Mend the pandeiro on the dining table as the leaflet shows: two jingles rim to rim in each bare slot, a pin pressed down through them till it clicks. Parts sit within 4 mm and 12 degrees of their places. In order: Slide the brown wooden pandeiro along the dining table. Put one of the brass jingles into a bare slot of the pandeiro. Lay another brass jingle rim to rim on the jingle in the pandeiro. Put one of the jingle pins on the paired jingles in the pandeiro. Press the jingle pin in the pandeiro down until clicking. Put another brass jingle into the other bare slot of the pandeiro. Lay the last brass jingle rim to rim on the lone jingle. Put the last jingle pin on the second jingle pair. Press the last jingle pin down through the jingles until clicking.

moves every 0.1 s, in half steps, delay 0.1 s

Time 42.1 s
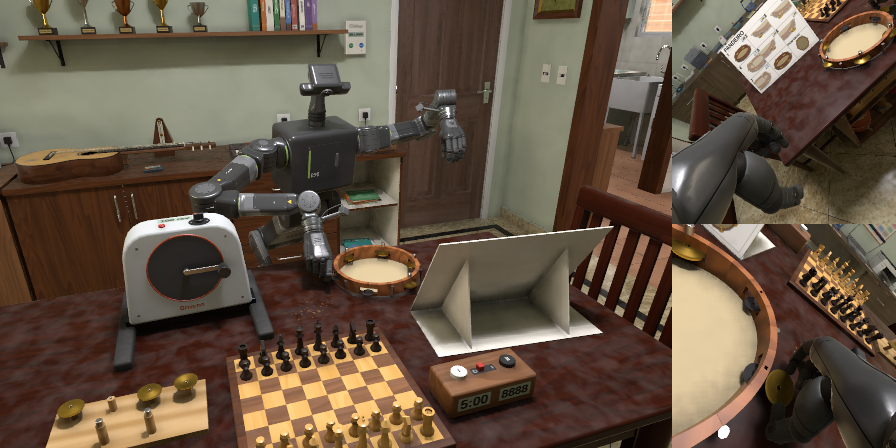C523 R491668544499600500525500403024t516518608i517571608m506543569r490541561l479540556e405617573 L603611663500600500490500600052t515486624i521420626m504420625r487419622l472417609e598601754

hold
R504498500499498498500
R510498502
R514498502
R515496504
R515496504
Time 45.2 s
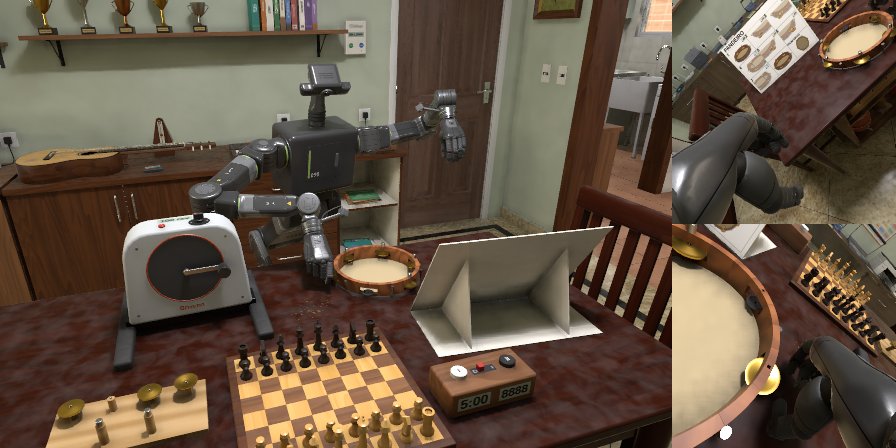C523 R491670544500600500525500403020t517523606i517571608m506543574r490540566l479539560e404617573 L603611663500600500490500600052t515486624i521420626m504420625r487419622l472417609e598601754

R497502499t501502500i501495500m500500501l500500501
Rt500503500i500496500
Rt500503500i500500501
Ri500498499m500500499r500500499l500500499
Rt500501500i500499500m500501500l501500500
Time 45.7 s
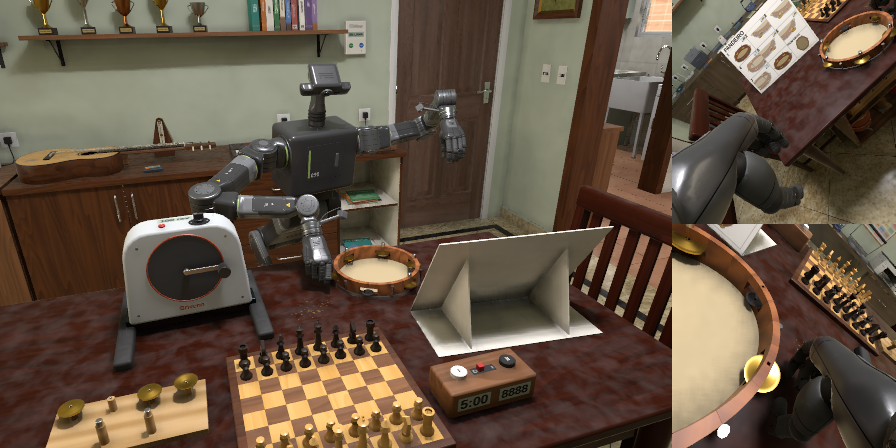C523 R490671544500600500525500403016t517524606i517568608m506543574r490540566l478539560e404618573 L603611663500600500490500600052t515486624i521420626m504420625r487419622l472417609e598601754

hold
R501498502t500501500m500500501
R503498503i500498500m500499500l500500499
R507498501i500500501l499500500
R507500501i500501500
R508500503i500501500r500500501
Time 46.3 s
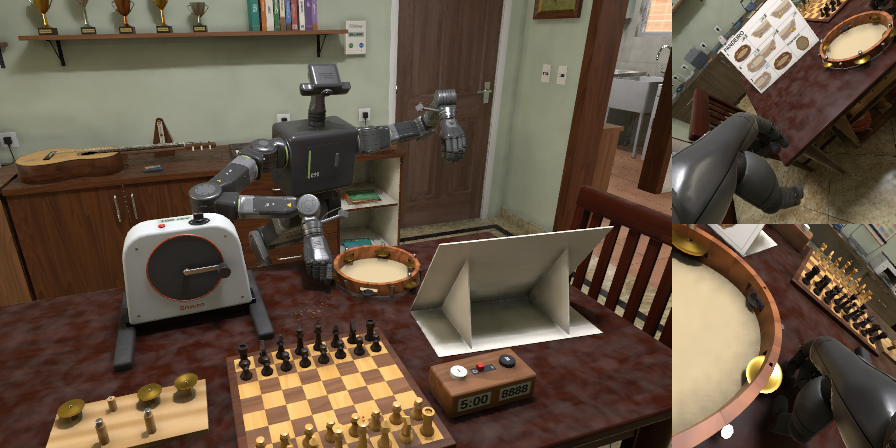C523 R491671544500600500525500403013t517527606i517566608m506543574r491540565l478539559e405618573 L603611663500600500490500600052t515486624i521420626m504420625r487419622l472417609e598601754

R509500505m500501500l501500500
R508498503
R508498503
hold
hold
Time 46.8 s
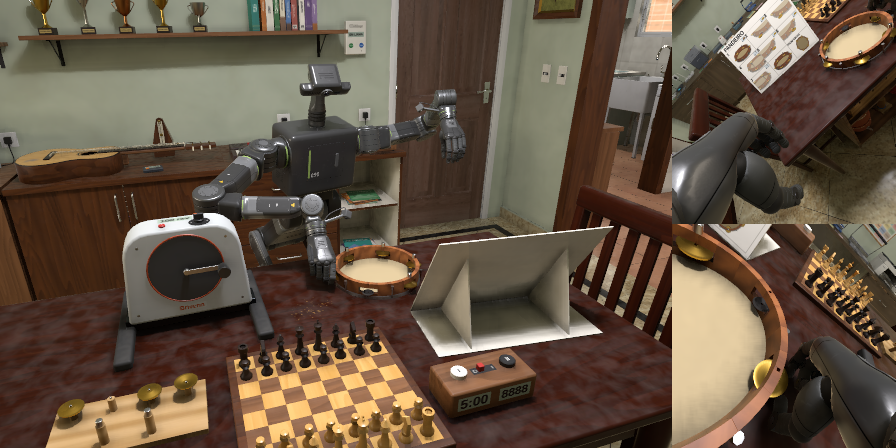C523 R493671545500600500525500403014t517527606i517567608m506544574r491540566l479539560e407619572 L603611663500600500490500600052t515486624i521420626m504420625r487419622l472417609e598601754

hold
hold
R501498502
R503498503
hold
hold
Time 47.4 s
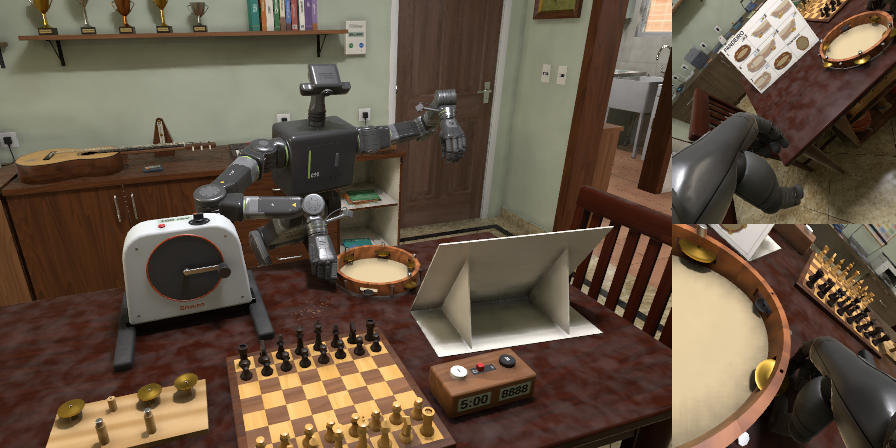C523 R494671545500600500525500403014t517527606i517567608m506544574r491540566l479539560e408619572 L603611663500600500490500600052t515486624i521420626m504420625r487419622l472417609e598601754

hold
R489488496
R482472493
R481440491e483468501
R483414490t500497500i500503500e488458499
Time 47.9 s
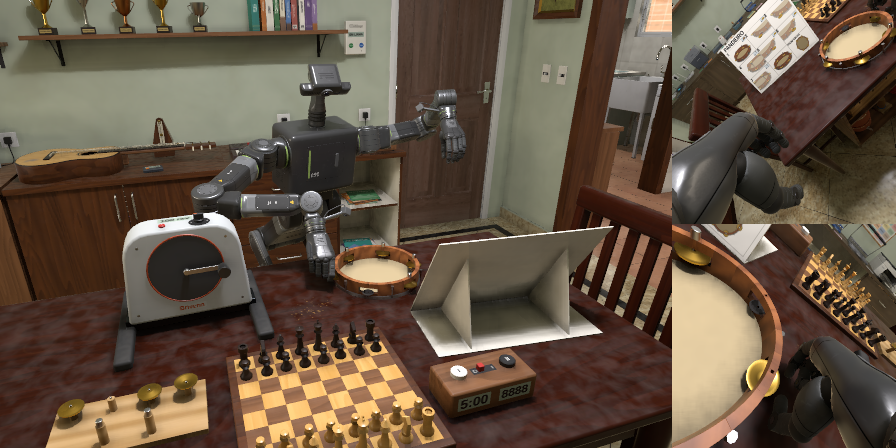C523 R492667544500600500525500403014t517527606i517567608m506544574r491540566l479539560e406618572 L603611663500600500490500600052t515486624i521420626m504420625r487419622l472417609e598601754

R480398485t499492501i499508500e485454500
R474396476501498502500t498489503i498512503
R461394462501494502500t498490503
R450400452500490500500t499494502
R441400445500488500500
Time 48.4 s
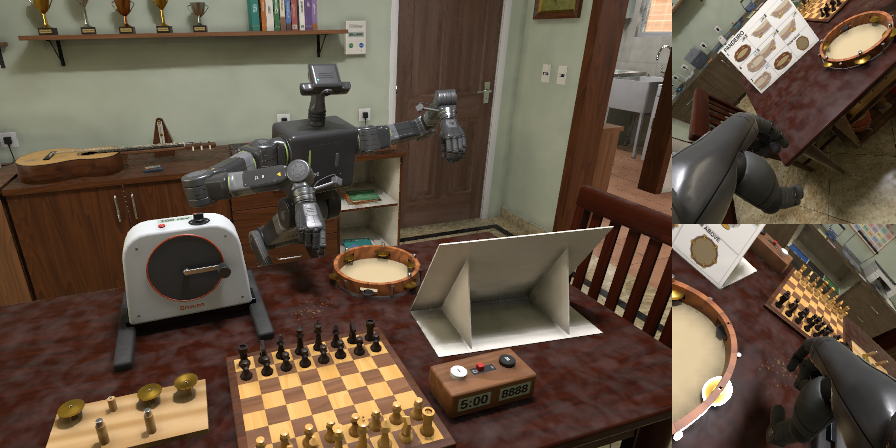C523 R485640537500600500528500404032t515515609i515579611m506544574r491540566l479539560e401607573 L603611663500600500490500600052t515486624i521420626m504420625r487419622l472417609e598601754

R440402444500488500500
R440404444500488500500
R439404442500488500500
R439406442500488500500e495468504
R440406444500488500500
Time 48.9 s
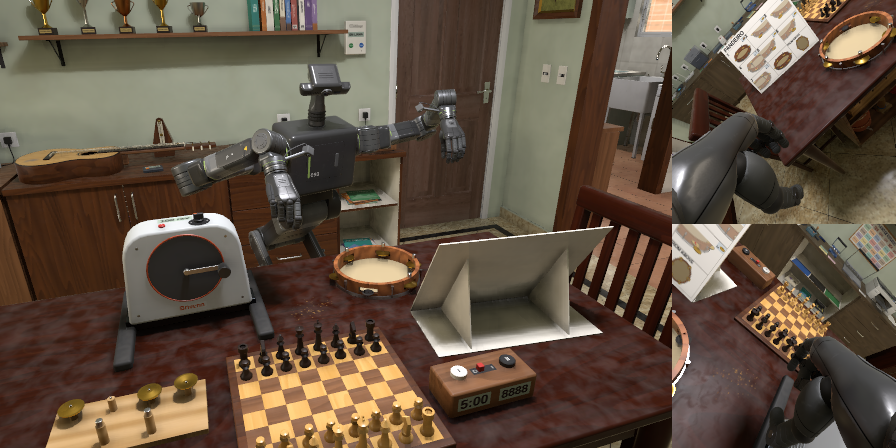C523 R469615522500600500539500408033t515513610i515580611m506544574r491540566l479539560e395599576 L603611663500600500490500600052t515486624i521420626m504420625r487419622l472417609e598601754

R440404444498488501500
R443408445498488501500
R447416449498488501500
R455428459500490500500
R466446469500494500500
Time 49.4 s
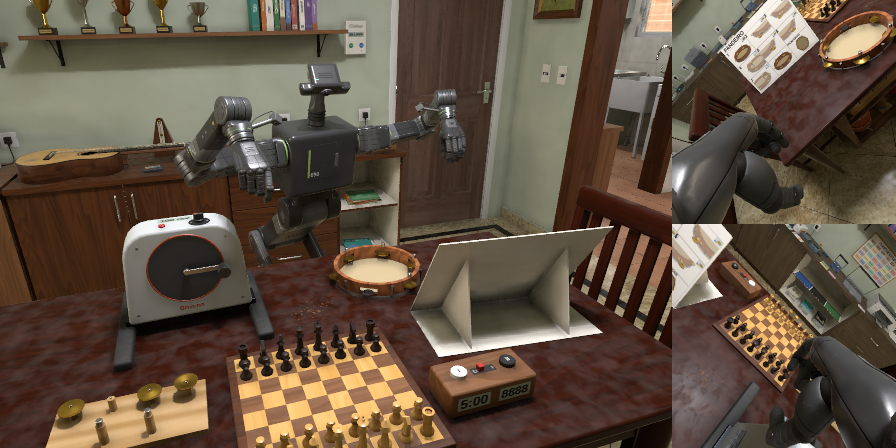C523 R453590507500600501550500413033t515513610i515580611m506544574r491540566l479539560e401589574 L603611663500600500490500600052t515486624i521420626m504420625r487419622l472417609e598601754

R478462479498496501500
R489480490
hold
hold
hold
hold
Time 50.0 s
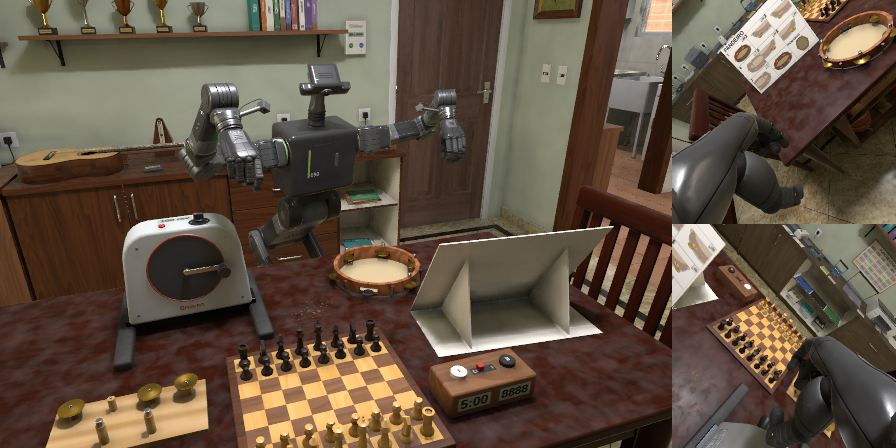C523 R450585504500600500551500414033t515513610i515580611m506544574r491540566l479539560e404585573 L603611663500600500490500600052t515486624i521420626m504420625r487419622l472417609e598601754

hold
B499497501
B498491504
B496484508
B495478510
B493471513
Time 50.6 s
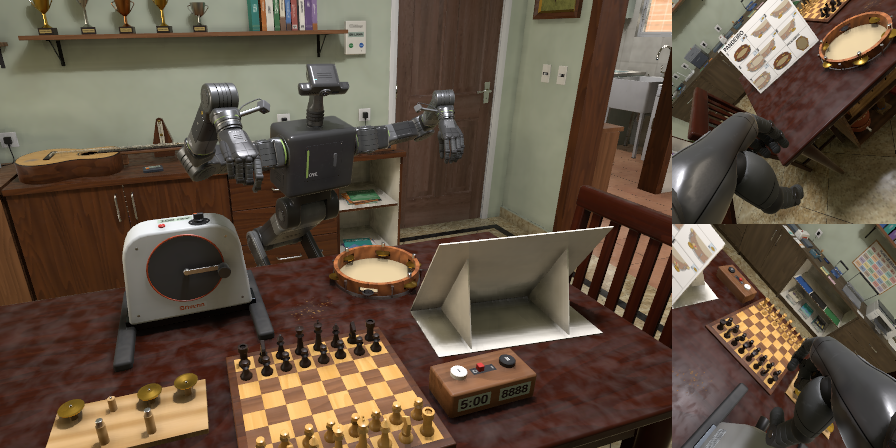C523 R450585503499600500552500415033t515513610i515580611m506544574r491540566l479539560e402586572 L601611663500600500489500599052t515486624i521420626m504420625r487419622l472417609e593601754

B492465516
B491460519
B490455521
B489450523
B488445525
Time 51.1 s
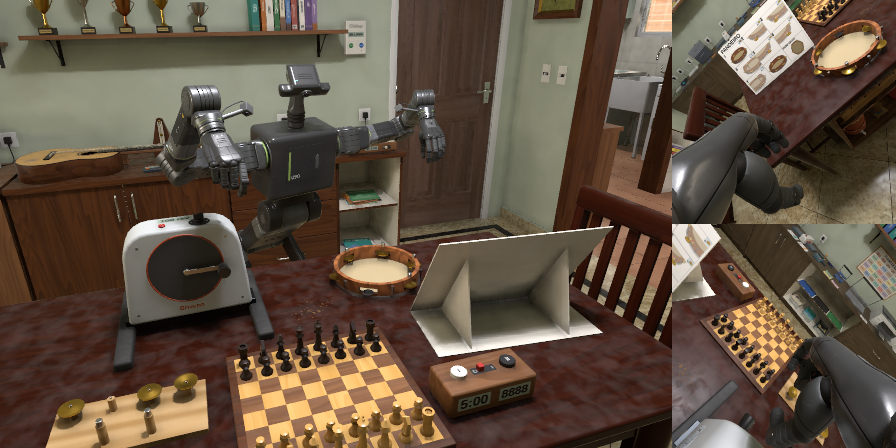C523 R442585495500600500557500418033t515513610i515580611m506544574r491540566l479539560e390586561 L583611664500600500483500599052t515486624i521420626m504420625r487419622l472417609e570601755

B487441527
B486438529
B486435531
B486432532
B485429533
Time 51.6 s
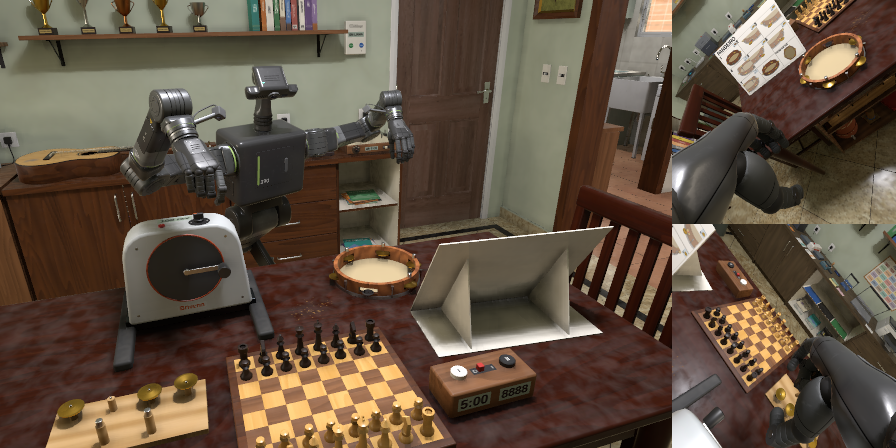C523 R431585481500600500565500424033t515513610i515580611m506544574r491540566l479539560e373586542 L554611665500600500473501596052t515486624i521420626m504420625r487419622l472417609e532601753

B484429532
B484428533
B485427534
B485428533
B485430532
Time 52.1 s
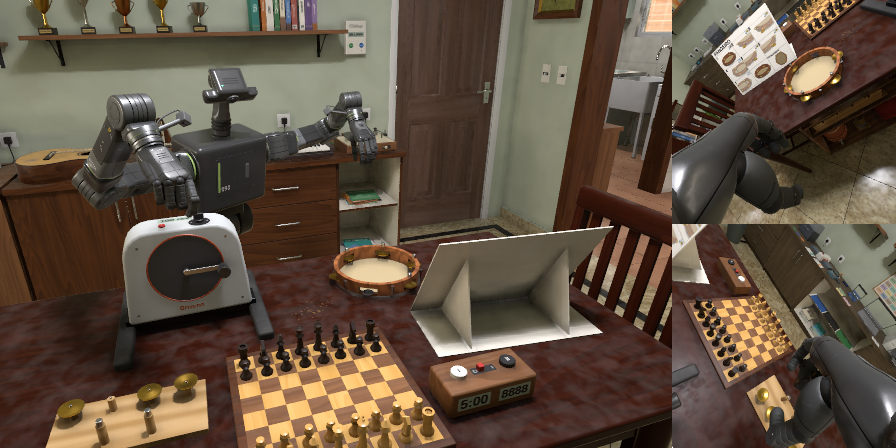C523 R420585463500600500574500433033t515513610i515580611m506544574r491540566l479539560e355586516 L519611661500600500461501592052t515486624i521420626m504420625r487419622l472417609e487601746

B485431532
B485432532
B486436530
B487439528
B488443526
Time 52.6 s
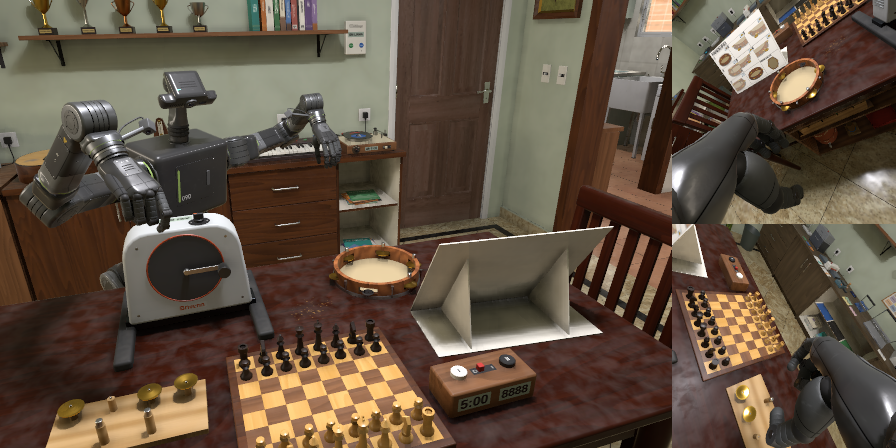C523 R412585445500600500582500442033t515513610i515580611m506544574r491540566l479539560e341586490 L487611652501600500451501587052t515486624i521420626m504420625r487419622l472417609e445601734

B489448524
B489453522
B490458520
B491463517
B493468514
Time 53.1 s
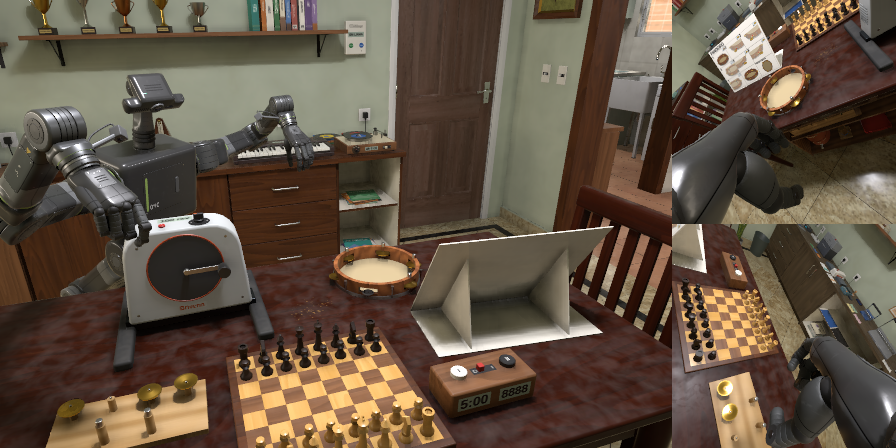C523 R407585431500600500586500450033t515513610i515580611m506544574r491540566l479539560e333586470 L464611644501600500443500582052t515486624i521420626m504420625r487419622l472417609e415601722

B494475511
B496481509
B497488506
hold
hold
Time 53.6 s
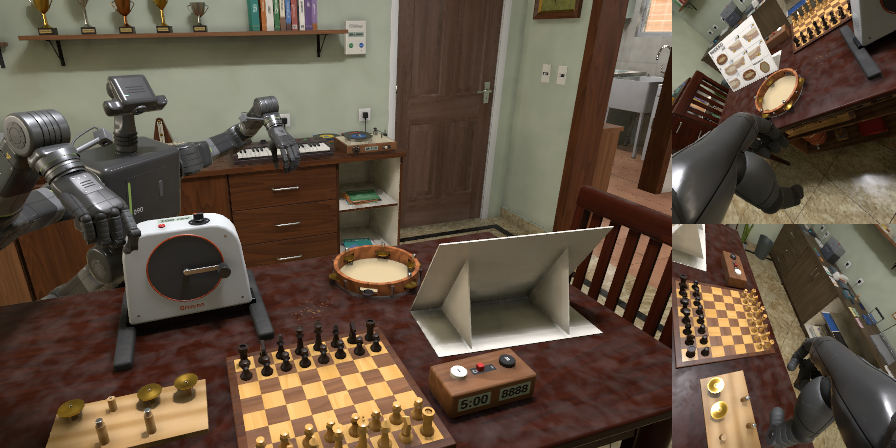C523 R406585424500600500588500453033t515513610i515580611m506544574r491540566l479539560e330585460 L454611639501600500440500580052t515486624i521420626m504420625r487419622l472417609e402601715

hold
hold
hold
hold
hold
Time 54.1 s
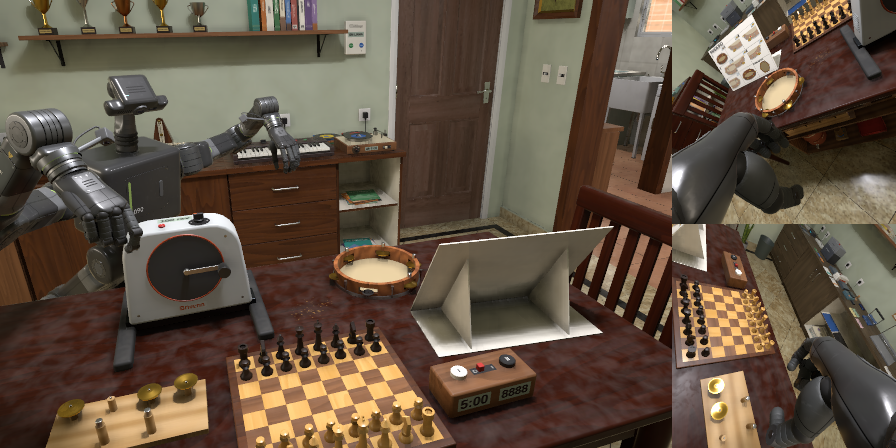C523 R406585425500600500588500453033t515513610i515580611m506544574r491540566l479539560e330586460 L454611640500600500440500580052t515486624i521420626m504420625r487419622l472417609e402601715

hold
R488516499500502500500
R477540497500506500500
R463570490500512500500
R451590489500514500500
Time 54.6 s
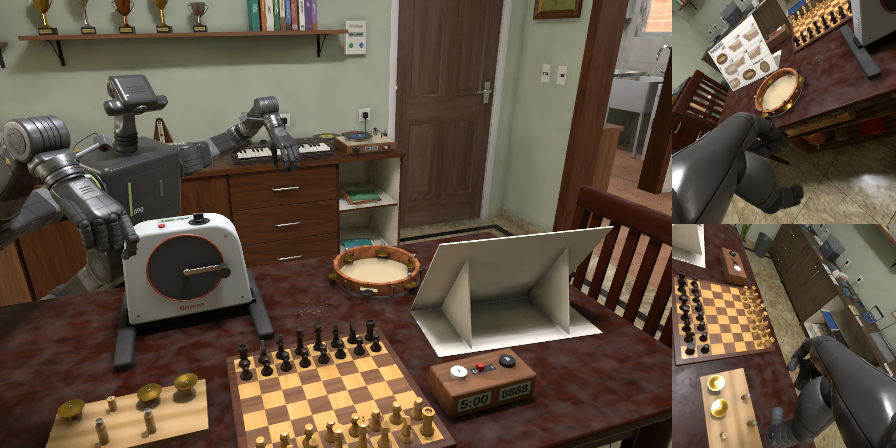C523 R404589424500600500587500451033t515513610i515580611m506544574r491540566l479539560e326588459 L454611640500600500440500580052t515486624i521420626m504420625r487419622l472417609e402601715

R444602488502516499500
R444604488502516499500
R444608488500516500500
R445606489500516500500
R444608488500518500500
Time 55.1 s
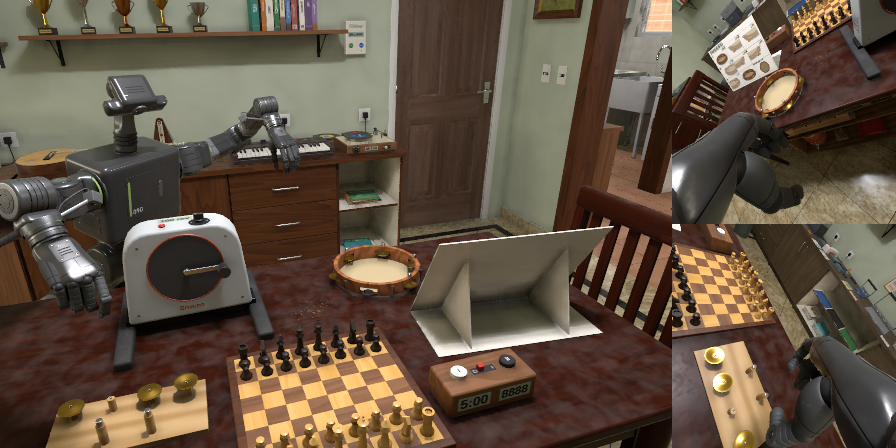C523 R390616421500600500580500439033t515513610i515580611m506544574r491540566l479539560e304600459 L454611640500600500440500580052t515486624i521420626m504420625r487419622l472417609e402601715

R446604487500516500500
R447604489500516500500
R451596489500516500500
R461582491502512499500
R473566494500508500500
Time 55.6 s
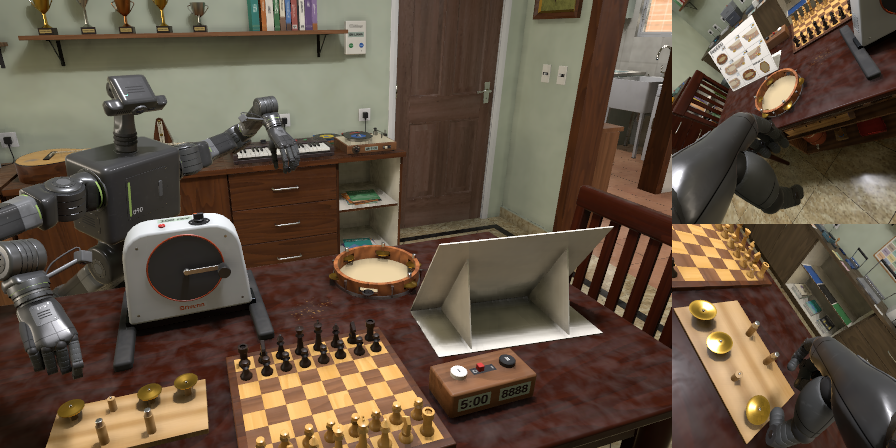C523 R376644418500600500569500428033t515513610i515580611m506544574r491540566l479539560e287601465 L454611640500600500440500580052t515486624i521420626m504420625r487419622l472417609e402601715

R486552498
R493540499500502500500
R497522499
hold
R500498500
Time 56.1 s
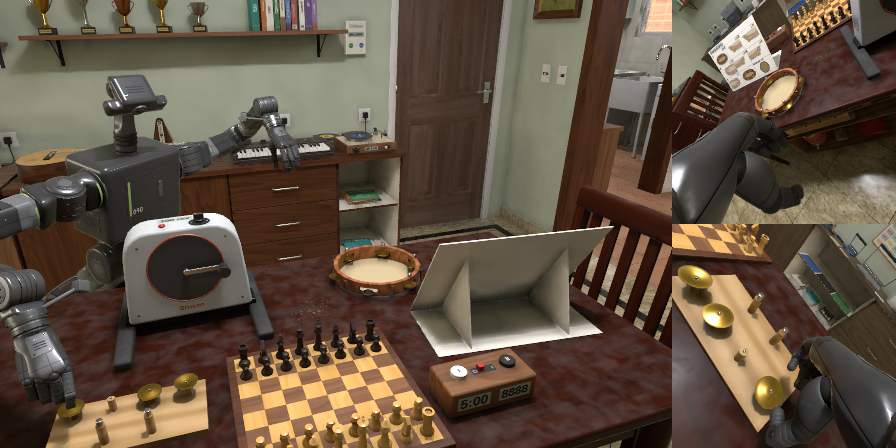C523 R372657417500600500566500425033t515513610i515580611m506544574r491540566l479539560e284601466 L454611640500600500440500580052t515486624i521420626m504420625r487419622l472417609e402601715

hold
hold
hold
R501498502
R503498503
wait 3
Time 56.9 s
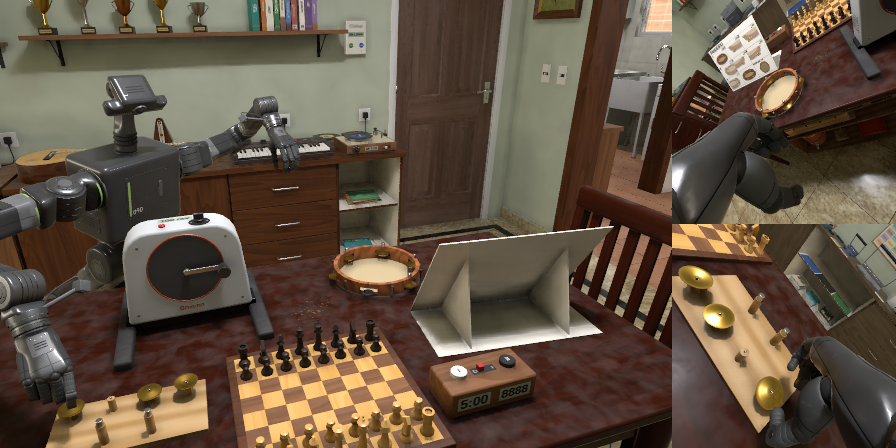C523 R372657417500600500566500425033t515513610i515580611m506544574r491540566l479539560e284601466 L454611640500600500440500580052t515486624i521420626m504420625r487419622l472417609e402601715

R500514500
R498526501t500501499i500500499
R498530501t500503500i500497500r499500499
R499526498t500501498i500499497r499500500
R500522500t500503500i500497499r500500499l500500499
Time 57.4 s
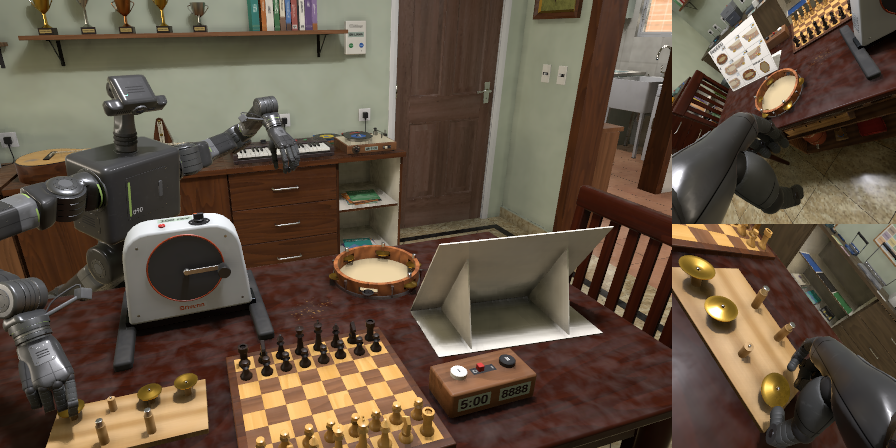C523 R372662417500600500566500425031t515515609i515578610m506544574r490540566l479539560e284601466 L454611640500600500440500580052t515486624i521420626m504420625r487419622l472417609e402601715

R500518500t500500499i500501498r500501500l500501500
R500510500l500500501
R500502500t501499499l500500501
hold
Rt501502499i501497500
Rt501507499i501492500
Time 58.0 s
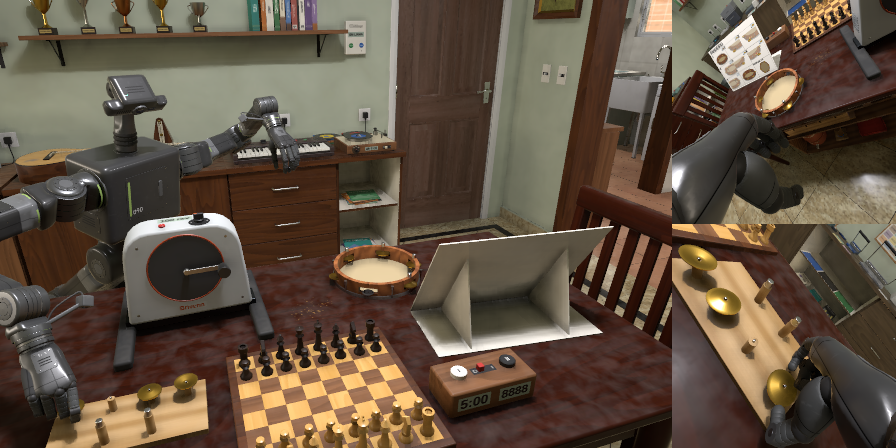C523 R372666417500600500566500425031t516515608i516579608m506544574r490541566l479539560e285602466 L454611640500600500440500580052t515486624i521420626m504420625r487419622l472417609e402601715

Rt501511499i501489500
Rt501511499i501490499
Rt500502499i500498498l500500499
Rt500502498i501497497m500500498r500500498l500500497
Rm500500497r500500497
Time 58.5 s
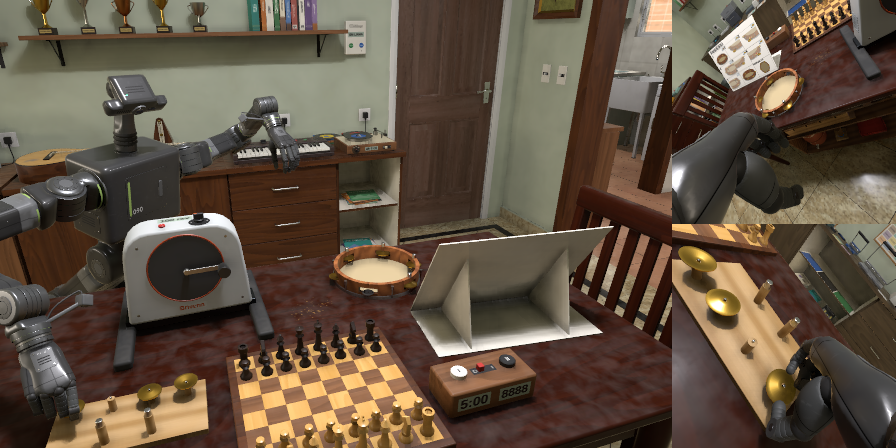C523 R372665417500600500566500425024t516520607i516573608m506544574r490541566l478539560e285602466 L454611640500600500440501580052t515486624i521420626m504420625r487419622l472417609e402601715

Rt500503499i500497499m500500497r500500497l501500497
Rm500500497r500500497l501501498
hold
hold
R500492500
R500484500
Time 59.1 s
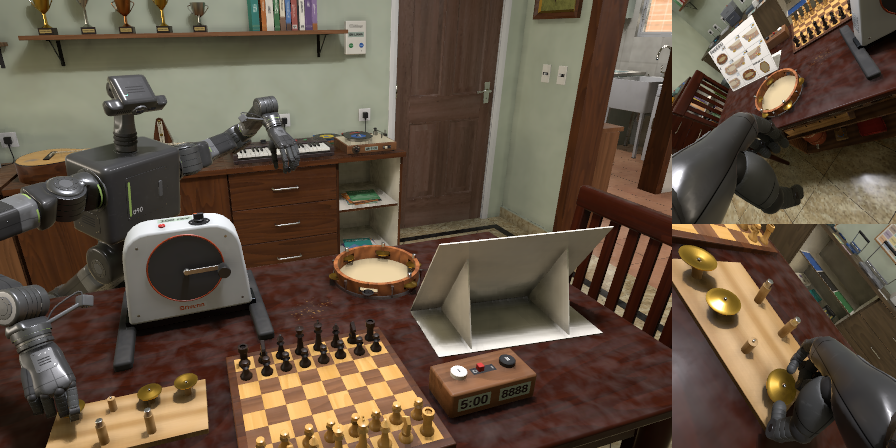C523 R372666417500600500566500425024t516520607i517573607m506544569r490541562l479540556e285602466 L454611640500600500440500580052t515486624i521420626m504420625r487419622l472417609e402601715

R500474500
R501464502
R503446501
R507432501
R517420503500496500500
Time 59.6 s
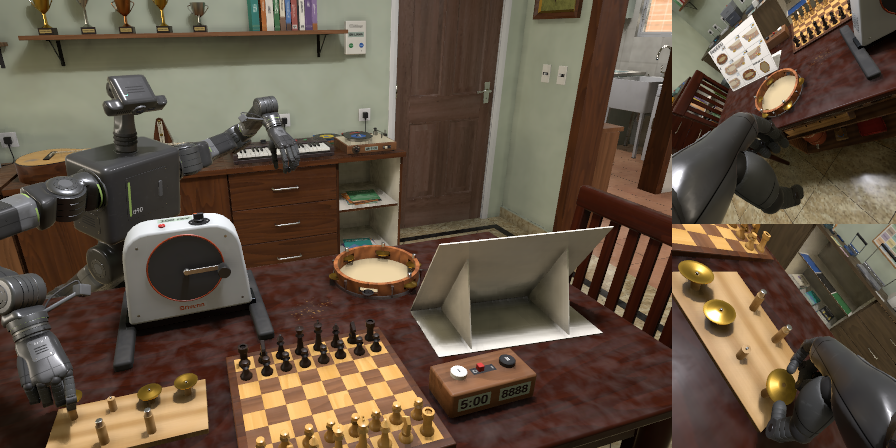C523 R372656417500600500566500425024t516520607i517573607m506544569r490541562l479540556e284601466 L454611640500600500440500580052t515486624i521420626m504420625r487419622l472417609e402601715

R530414509500490500500
R542408510500488500500
R548406509500486500500
R551406510500484500500e554500478
R551406510500484500500e561490479
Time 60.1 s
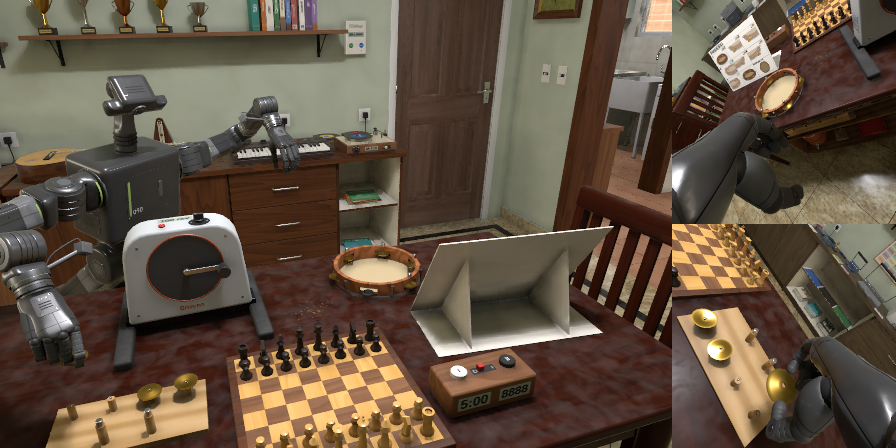C523 R381632419500600500573500432024t516520607i517573607m506544569r490541562l479540556e294602462 L454611640500600500440500580052t515486624i521420626m504420625r487419622l472417609e402601715

R551404510500486500500e568486481
R551406512500486500500e573484483
R551406512500486500500e575476486
R551404510498484501500e577468492
R546408510498486501500e577464496
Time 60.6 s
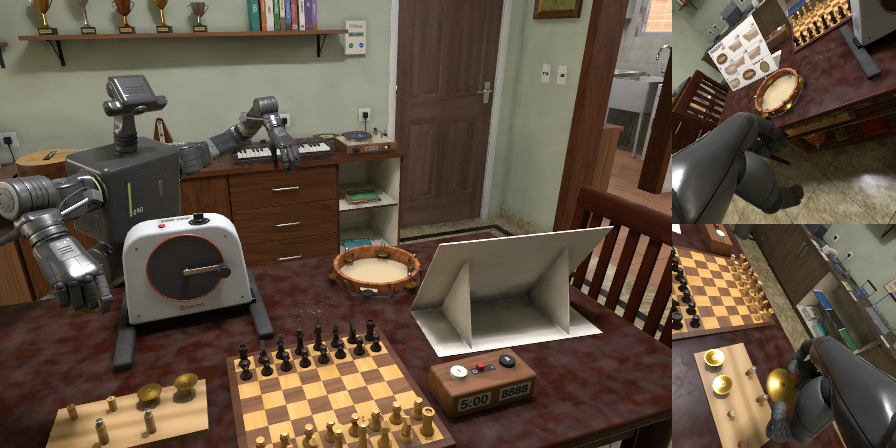C523 R394610421500600500581500442024t516520607i516573607m506544569r490541562l479540556e309598459 L454611640500600500440500580052t515486624i521420626m504420625r487419622l472417609e402601715

R544412511500486500500e573460502
R537428510500488500500e568466505
R532438508499490498500e553466507
R522456505500494500500e543474507
R515468504498496501500e531480506
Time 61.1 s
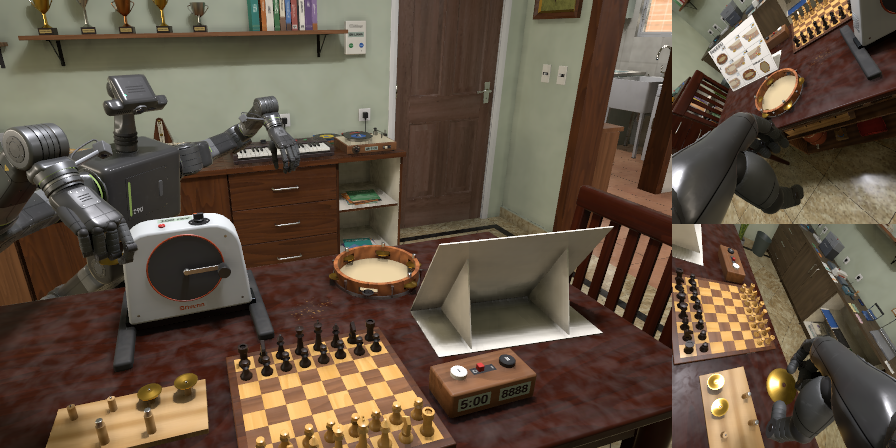C523 R405589424500600500588500452024t516520607i516573607m506544569r490541562l479540556e327588459 L454611640500600500440500580052t515486624i521420626m504420625r487419622l472417609e402601715

R507482501e511488504
R500492500e503494501
hold
hold
hold
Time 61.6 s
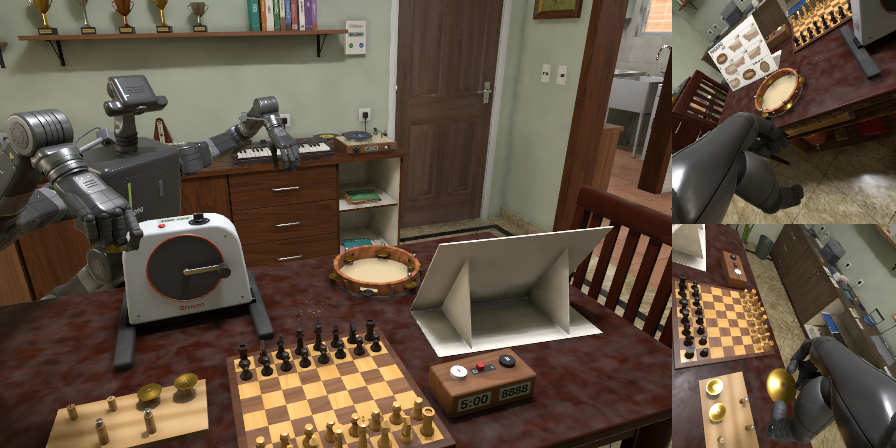C523 R407585424500600500588500453024t516520607i516573607m506544569r490541562l479540556e331585460 L454611640500600500440500580052t515486624i521420626m504420625r487419622l472417609e402601715

hold
hold
R496498502
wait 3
B500501499
B501506497
B503512494
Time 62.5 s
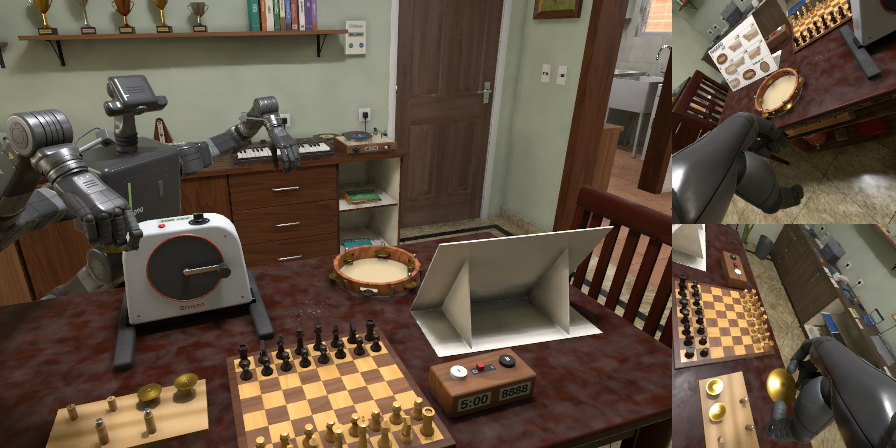C523 R407585424500600499588500453024t516520607i516573607m506544569r490541562l479540556e330586460 L454611640500600500440500580052t515486624i521420626m504420625r487419622l472417609e402601715

B505519491
B507525489
B509532486
B510537483
B511542479
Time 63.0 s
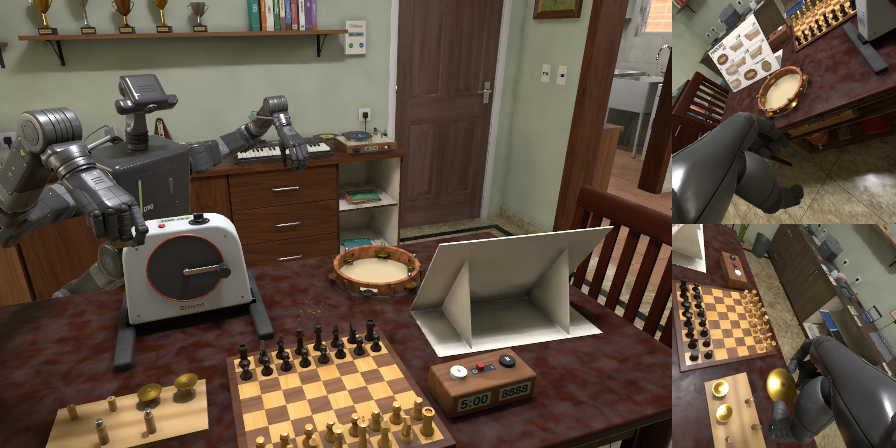C523 R408585430500600500587500450024t516520607i516573607m506544569r490541562l479540556e334586468 L463611644501600500443500582052t515486624i521420626m504420625r487419622l472417609e414601721

B513548477
B515553475
B516557473
B516559471
B518564469
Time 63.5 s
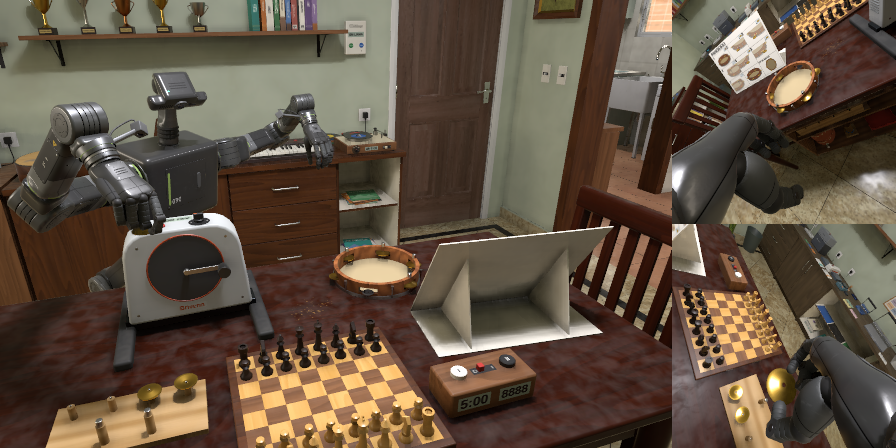C523 R413585445500600499581500442024t516520607i516573607m506544569r490541562l479540556e343586493 L488611652500600500451500587052t515486624i521420626m504420625r487419622l472417609e451601735

B519566469
B519568468
B519570467
B520572465
B521572465
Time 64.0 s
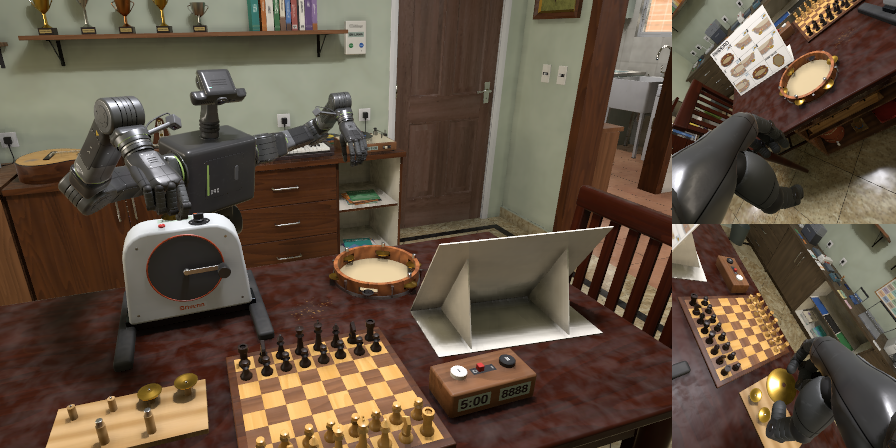C523 R420585461500600500575500434024t516520607i516573607m506544569r490541562l479540556e355586514 L517611659500600500461500592052t515486624i521420626m504420625r487419622l472417609e484601744

B521571466
B520570467
B519569467
B519567468
B518563470
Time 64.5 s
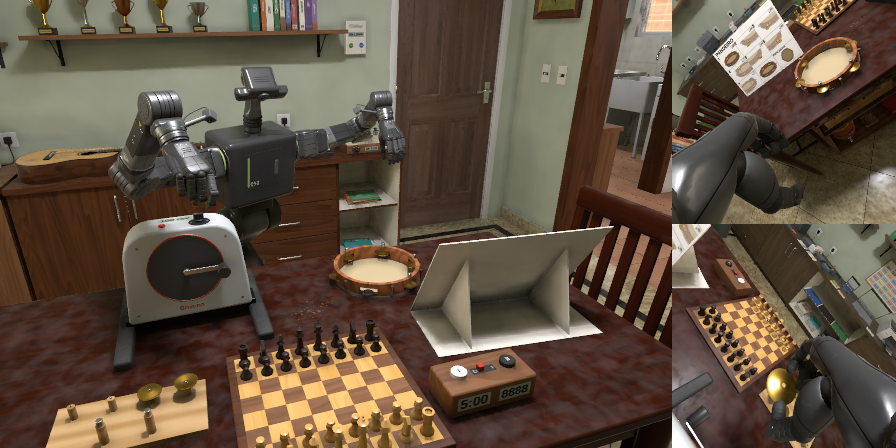C523 R430585478500600500566500425024t516520607i516573607m506544569r490541562l479540556e372586539 L552611663500600500473500596052t515486624i521420626m504420625r487419622l472417609e530601751

B517562471
B516558472
B515554474
B513548477
B512544479
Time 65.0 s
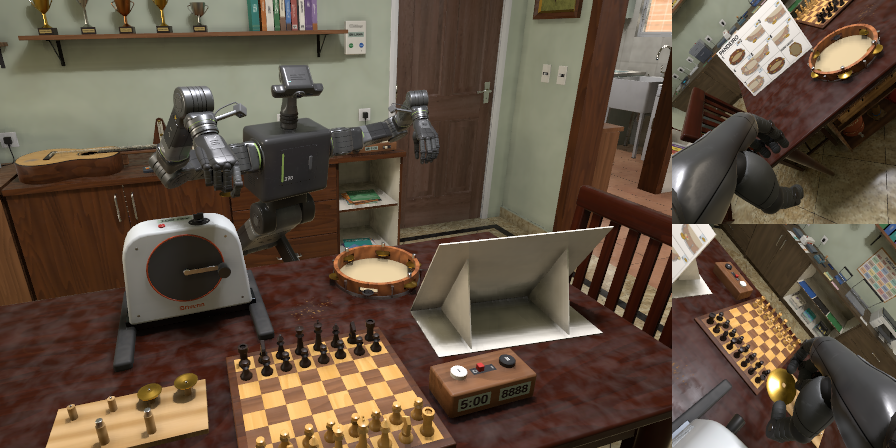C523 R441585492499600499557500418024t516520607i516573607m506544569r490541562l479540556e390586559 L582611663500600500483500599052t515486624i521420626m504420625r487419622l472417609e569601753

B511539481
B509533484
B507527487
B505521490
B504515493
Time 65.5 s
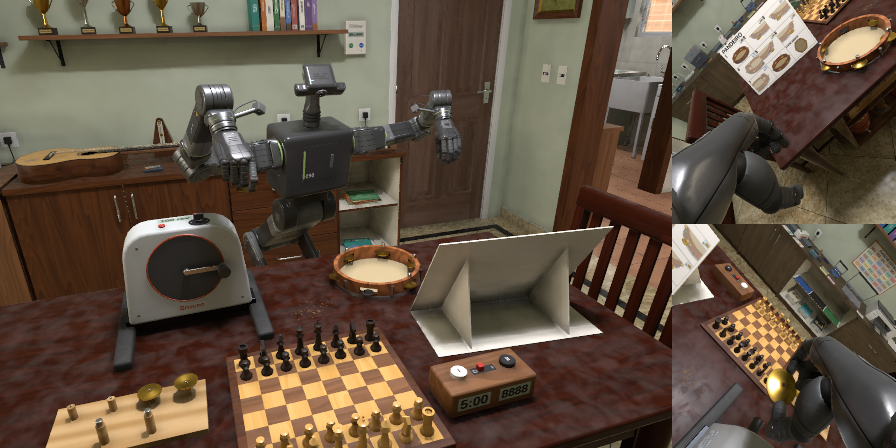C523 R449585500499600500552500414024t516520607i516573607m506544569r490541562l479540556e402586571 L601611661500600500490500599052t515486624i521420626m504420625r487419622l472417609e596601752

B502508496
hold
hold
hold
hold
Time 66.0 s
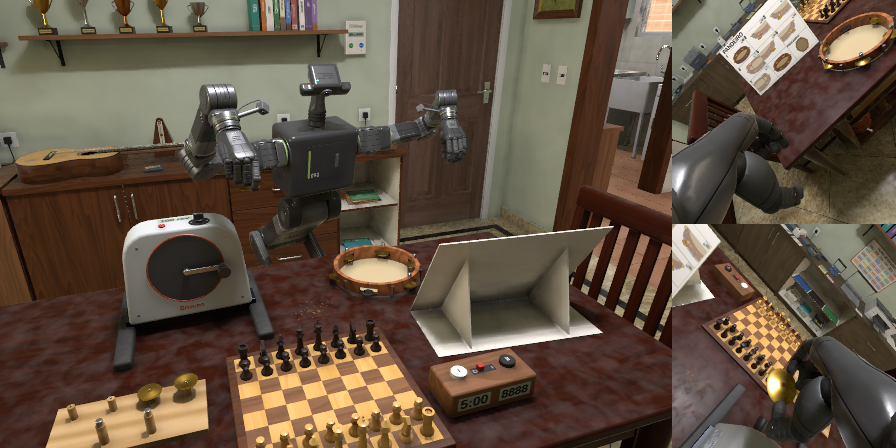C523 R449585501500600500551500414024t516520607i516573607m506544569r490541562l479540556e403586572 L603611660500600500491500600052t515486624i521420626m504420625r487419622l472417609e598601751

hold
R509508511500502500500
R519522522500504500500
R528538533500506500500
R537546543500506500500
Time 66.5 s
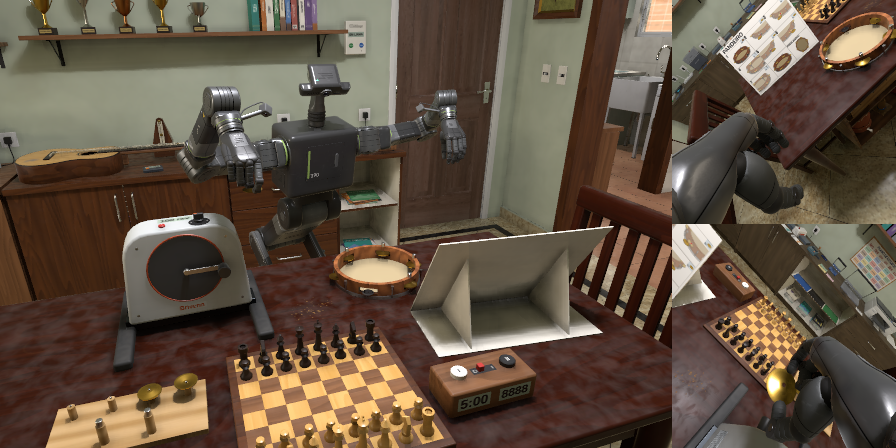C523 R452589504499600499549500413024t516520607i516573607m506544569r490541562l479540556e401589573 L603611660500600500491500600052t515486624i521420626m504420625r487419622l472417609e598601751

R547556551500508500500
R551562556502510499500
R555566559502510499500
R555566559502510499500
R555566559502510499500e493514503
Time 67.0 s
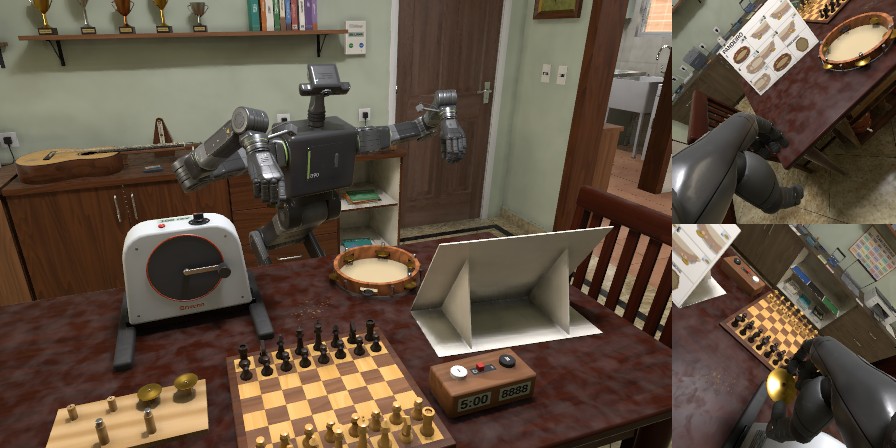C523 R464603517499600499542500409024t516520607i516573607m506544569r490541562l479540556e396595574 L603611660500600500491500600052t515486624i521420626m504420625r487419622l472417609e598601751

R551566556502510499500e500512500
R550570554500510500500
R547576551500510500500
R541574543501508497500
R534574537502506499500
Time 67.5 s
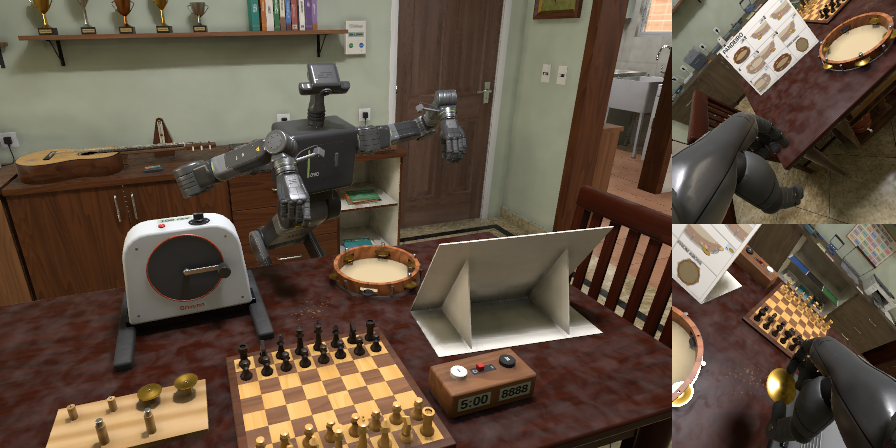C523 R478622531499600500534500406024t516520607i516573607m506544569r490541562l479540556e397600573 L603611660500600500491500600052t515486624i521420626m504420625r487419622l472417609e598601752

R530572533500506500500
R527574532500506500500
R524576529
R521574523500504500500e513524494
R517568519500504500500
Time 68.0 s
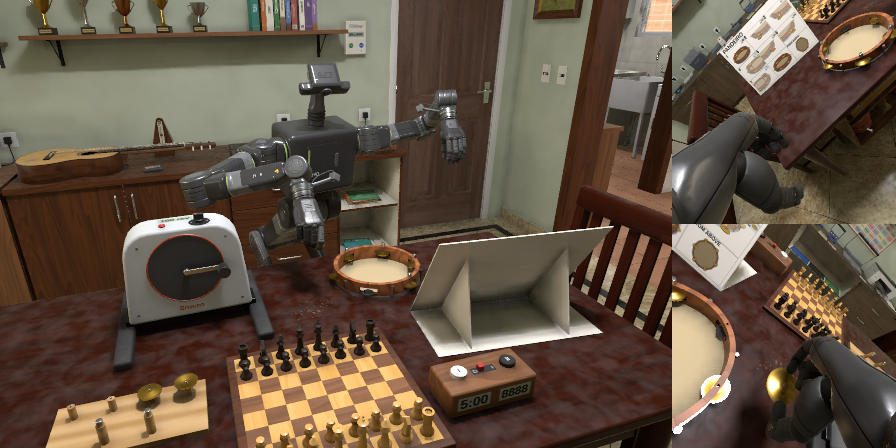C523 R486642540500600500529500404024t516520607i516573607m506544569r490541562l479540556e401608572 L603611660500600500491500600052t515486624i521420626m504420625r487419622l472417609e598601752

R514560516500504500500
R510544513
R507532510499502498500
R502514505
hold
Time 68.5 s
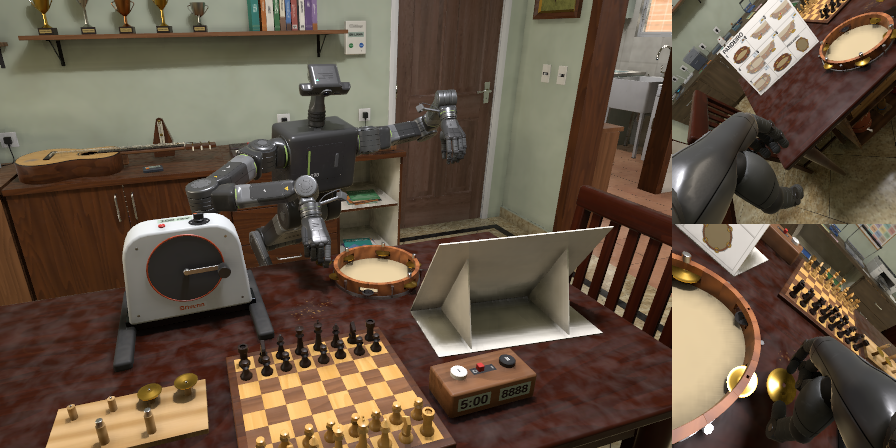C523 R490657544500600500526500403024t516520607i516573607m506544569r490541562l479540556e404614571 L603611660500600500491500600052t515486624i521420626m504420625r487419622l472417609e598601751

hold
R497498499
hold
hold
hold
R497498499
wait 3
R498514501
R498530501501500502500
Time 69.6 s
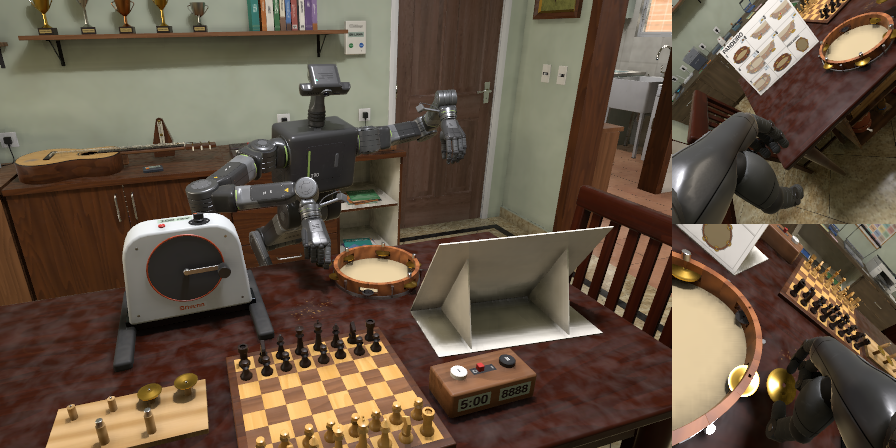C523 R490658544500600500525500403024t516520607i516573607m506544569r490541562l479540556e404614571 L603611660500600500491500600052t515486624i521420626m504420625r487419622l472417609e598601751

R499538503
R502536504
R502532504
R503526503
R503514501
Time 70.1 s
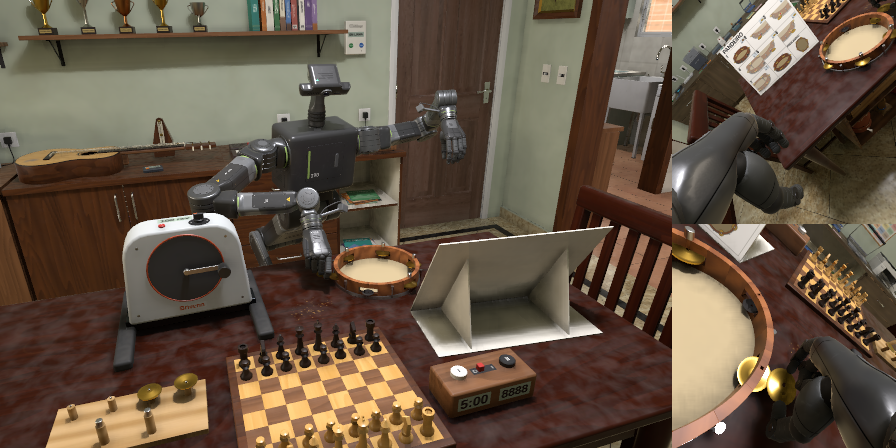C523 R490666544499600500525500403024t516520607i516573607m506544569r490541562l479540556e404618572 L603611660500600500491500600052t515486624i521420626m504420625r487419622l472417609e598601751

hold
hold
hold
R503498501499502498500
R508498503
R512498503e513496494
